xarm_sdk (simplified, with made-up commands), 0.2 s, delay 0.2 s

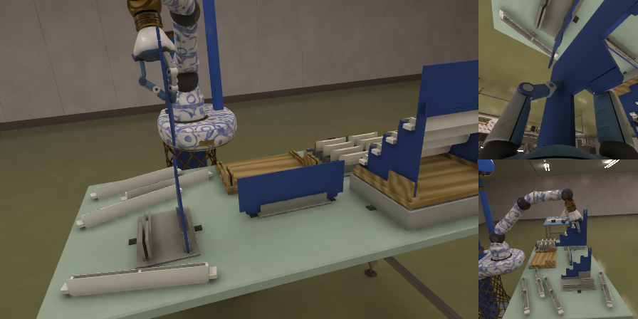R 676 -106 371, 31 6 -95, 0 100 7, 18, tips 0 -1 141, 20 15 148, -20 13 148. Base. Camera 1435 -126 492, -91 22 -36, 26 96 -7
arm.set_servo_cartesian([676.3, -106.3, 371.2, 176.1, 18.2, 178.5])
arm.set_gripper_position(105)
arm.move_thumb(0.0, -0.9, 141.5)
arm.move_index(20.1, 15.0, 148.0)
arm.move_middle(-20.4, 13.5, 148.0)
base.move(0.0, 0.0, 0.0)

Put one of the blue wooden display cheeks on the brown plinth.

arm.set_servo_cartesian([632.2, -13.5, 347.9, 176.1, 16.9, 178.5])
arm.set_gripper_position(16)
arm.move_thumb(0.0, 12.7, 132.0)
arm.move_index(12.1, -3.1, 140.9)
arm.move_middle(-12.0, -4.1, 140.9)
base.move(-0.1, 0.0, 0.0)
